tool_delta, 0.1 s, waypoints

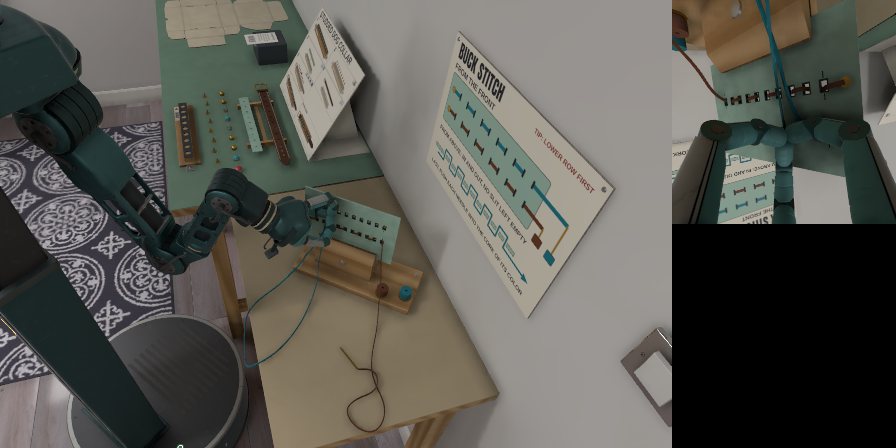R 24 705 667, 75 38 54, -28 -56 78, 0, tips 0 -6 135, 9 5 138, -7 4 137. Base. Camera 889, 3 74 67, 100 -4 0

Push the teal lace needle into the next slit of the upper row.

R497505500499499500499t500501500i491495493m507496495 B500500500
